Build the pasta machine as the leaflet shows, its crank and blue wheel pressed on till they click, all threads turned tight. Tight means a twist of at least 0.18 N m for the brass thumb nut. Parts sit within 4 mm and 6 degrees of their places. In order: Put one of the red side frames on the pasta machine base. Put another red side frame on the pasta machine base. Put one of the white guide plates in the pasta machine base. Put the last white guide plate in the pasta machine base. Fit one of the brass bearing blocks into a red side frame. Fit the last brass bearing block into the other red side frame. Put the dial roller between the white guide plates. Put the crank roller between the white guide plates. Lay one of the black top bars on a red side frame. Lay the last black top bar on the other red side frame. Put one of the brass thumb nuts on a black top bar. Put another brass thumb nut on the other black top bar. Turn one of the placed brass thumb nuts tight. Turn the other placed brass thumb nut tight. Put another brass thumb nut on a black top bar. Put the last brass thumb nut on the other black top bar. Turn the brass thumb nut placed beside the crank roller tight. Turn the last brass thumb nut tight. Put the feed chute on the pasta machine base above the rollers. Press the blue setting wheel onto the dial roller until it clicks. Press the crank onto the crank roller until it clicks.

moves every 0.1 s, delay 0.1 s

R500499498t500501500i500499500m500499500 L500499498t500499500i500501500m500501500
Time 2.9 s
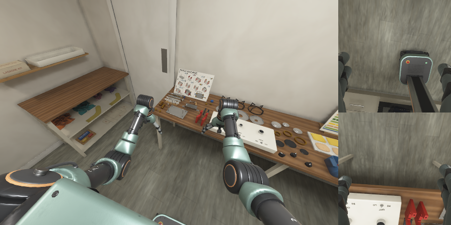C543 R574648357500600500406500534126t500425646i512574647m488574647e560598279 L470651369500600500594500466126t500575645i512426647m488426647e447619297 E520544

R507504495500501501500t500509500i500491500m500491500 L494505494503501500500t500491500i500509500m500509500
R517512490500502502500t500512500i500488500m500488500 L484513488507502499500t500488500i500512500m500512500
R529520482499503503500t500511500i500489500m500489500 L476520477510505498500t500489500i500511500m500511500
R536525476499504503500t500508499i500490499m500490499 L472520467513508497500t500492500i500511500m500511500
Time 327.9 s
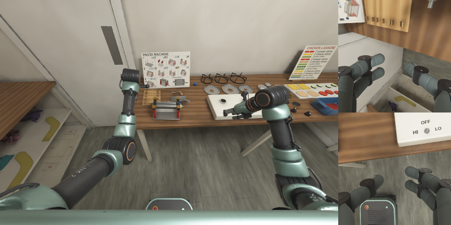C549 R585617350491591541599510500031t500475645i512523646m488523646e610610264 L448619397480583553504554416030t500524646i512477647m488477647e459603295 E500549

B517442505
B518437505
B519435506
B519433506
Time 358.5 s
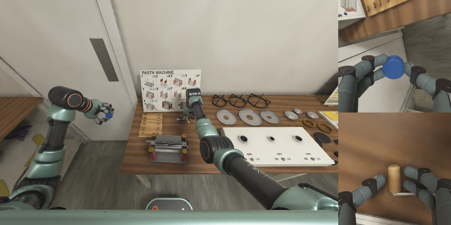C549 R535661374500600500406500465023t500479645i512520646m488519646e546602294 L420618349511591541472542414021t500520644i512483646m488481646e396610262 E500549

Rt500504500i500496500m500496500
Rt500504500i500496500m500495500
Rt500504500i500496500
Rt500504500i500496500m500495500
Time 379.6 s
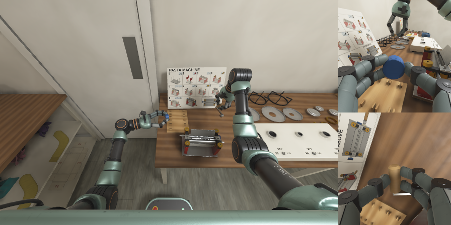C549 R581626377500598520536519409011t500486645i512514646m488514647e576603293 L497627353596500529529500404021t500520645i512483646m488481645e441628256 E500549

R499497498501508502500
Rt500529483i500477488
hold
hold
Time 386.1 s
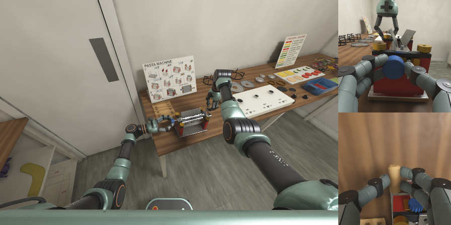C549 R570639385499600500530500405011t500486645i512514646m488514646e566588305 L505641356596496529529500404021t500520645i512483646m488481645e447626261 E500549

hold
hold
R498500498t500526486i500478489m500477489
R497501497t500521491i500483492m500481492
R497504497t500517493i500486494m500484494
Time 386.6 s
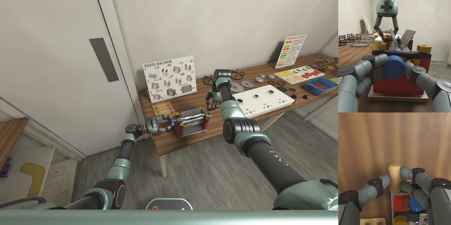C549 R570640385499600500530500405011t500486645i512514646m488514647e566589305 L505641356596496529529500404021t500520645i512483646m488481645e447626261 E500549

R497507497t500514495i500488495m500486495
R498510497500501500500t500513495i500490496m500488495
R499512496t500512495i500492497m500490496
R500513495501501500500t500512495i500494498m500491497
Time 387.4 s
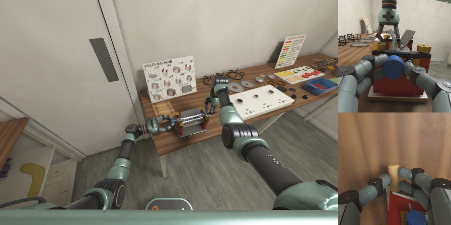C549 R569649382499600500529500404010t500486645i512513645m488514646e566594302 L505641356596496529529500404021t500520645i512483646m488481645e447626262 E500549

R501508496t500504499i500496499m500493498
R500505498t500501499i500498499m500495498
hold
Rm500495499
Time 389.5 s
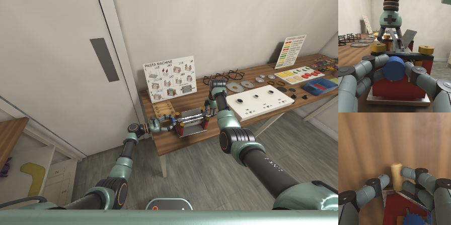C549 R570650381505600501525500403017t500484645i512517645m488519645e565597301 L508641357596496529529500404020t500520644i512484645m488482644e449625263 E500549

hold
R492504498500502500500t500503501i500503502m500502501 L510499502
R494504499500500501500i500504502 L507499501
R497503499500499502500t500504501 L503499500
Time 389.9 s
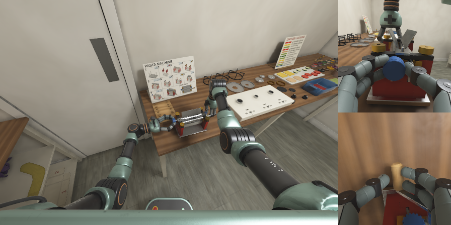C549 R570650381503600501526500403017t500485645i512519646m488520646e565596301 L507641357596496529529500404020t500520644i512484645m488481645e449625263 E500549

R499502499500499502500t500505500i500501500 L500499499
R501502499500499501500t500505500 L499499499
R503500500t500506500 L498499498
R503499500501500500500t500501499i500498499m500498499 L498499498
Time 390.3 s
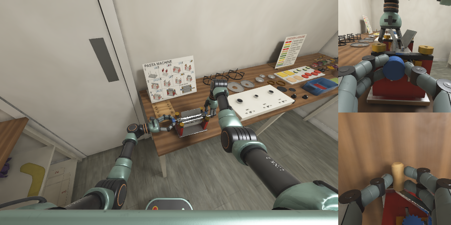C549 R569651380500600499529500404015t500490646i512522647m488522647e566596301 L506641357596496529529500404020t500520644i512484645m488481645e448626262 E500549

R503499500t500503498i500494499m500494499 L497499498
Rt500506496i500491498m500491498
Rt500508496
Rm500493498
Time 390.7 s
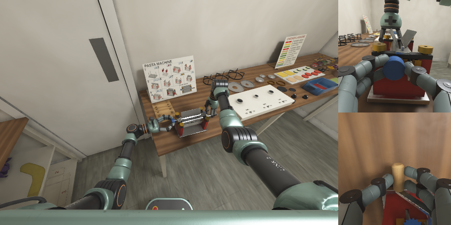C549 R570651381500600500529500404013t500490645i512520646m488520647e566596301 L506641356596496529529500404020t500520644i512484645m488481645e448626261 E500549

hold
Rt500506498i500495499m500495499 Lt500472486i500521491m500522492
Rt500502499i500498499m500498499 Lt500490497i500508498m500508498
Rt500499500i500501500m500501500 Lt500501500i500499500m500499500
Rt500498500i500502500m500502500 Lt500502500i500498500m500498500
Rt500497500i500503500m500503500 Lt500502500i500497500m500497500
Rt500495500i500504500m500504500 Lt500503500i500497500m500496500
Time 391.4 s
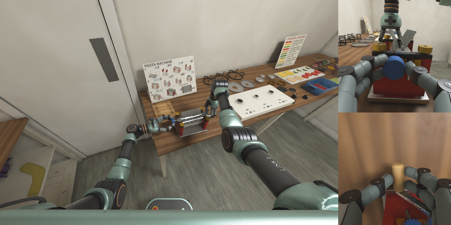C549 R570651381500600500529500404017t500489645i512522647m488522647e566596301 L506641356596496529529500404026t500523645i512481646m488479646e447626262 E500549

Rt500486500i500508500m500508500 Lt500506500i500491500m500494500
Ri500506500m500506500
Ri500502500m500501500 Lm500497501
Rm500497500
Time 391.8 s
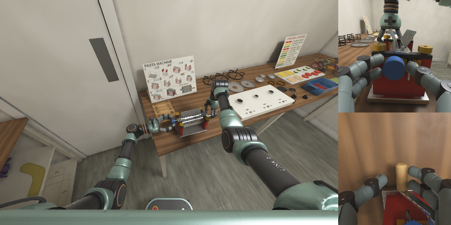C549 R570651381500600500529500404036t500476645i512529647m488529647e566596301 L506641356596496529529500404038t500529645i512474646m488473646e447626261 E500549

Ri500498500 Li500499501m500499501
Ri500497500m500497500
Ri500497500
Rm500498500 Lt500500501
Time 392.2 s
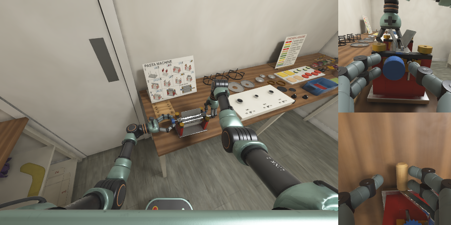C549 R570651381500600500529500404035t500474645i512527647m488527647e566596301 L506641356596496529529500404040t500529645i512472647m488472647e447626262 E500549

hold
Rm500498500
R500498499i500499500 L498499498
R503492500 L489499496
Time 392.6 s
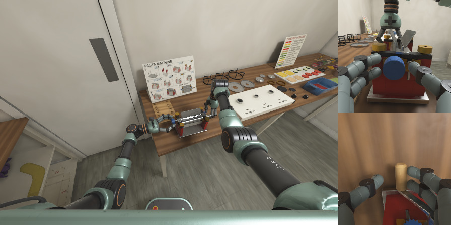C549 R570651381500600500529500404034t500474645i512526647m488525647e566596301 L506641356596496529529500404040t500529646i512472647m488472647e447626261 E500549

R507486501 L477497492
R509481501m500500499 L466488487
R511480500 L462478483500499500500
R514475499501500500500m500501500 L466468479
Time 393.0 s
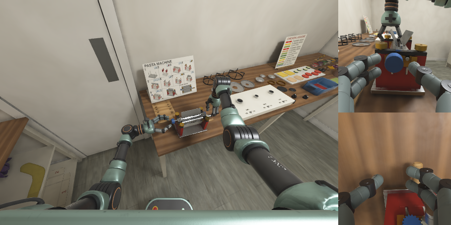C549 R573646381500600500529500404033t500474645i512525647m488524646e568594302 L495638352596496529529500404040t500529646i512472647m488472647e438628255 E500549

R518470496503501500500 L475465477
R522468493504501500500 L485469478
R523470490503500500500 L492477482500501499500
R518475490503499500500 L497487490
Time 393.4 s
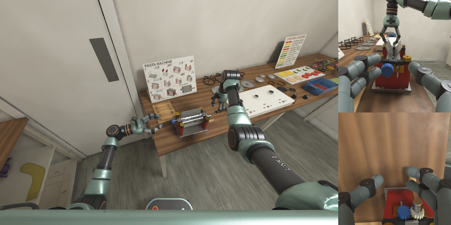C549 R581634380500600505528504404034t500474645i512525647m488525647e575595300 L486626344595496530530500404040t500529646i512472647m488472647e430629246 E500549

R512481492 L499495497
R507490495501500500500
hold
R500499498
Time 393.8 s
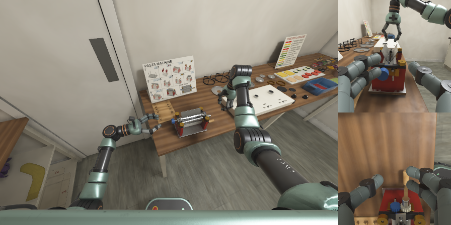C549 R585628378500600507528507404034t500474645i512525647m488525647e577596299 L485624343596496529529500404040t500529646i512472647m488472647e430629246 E500549

hold
hold
hold
hold
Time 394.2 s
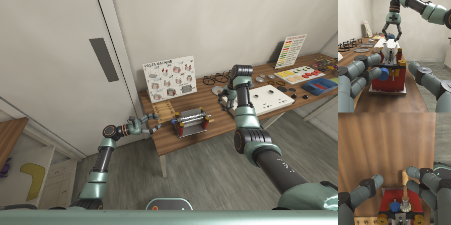C549 R585627378500600507528507404034t500474645i512525647m488525647e577596299 L486624343596496529529500404040t500529646i512472647m488472647e430629246 E500549

hold
hold
hold
hold
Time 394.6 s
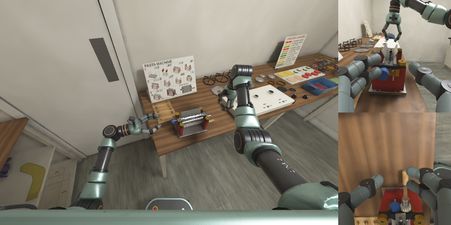C549 R585628378500600507528507404034t500474645i512525647m488525647e577596299 L486624343596496529529500404040t500529646i512472647m488472647e430629246 E500549

done
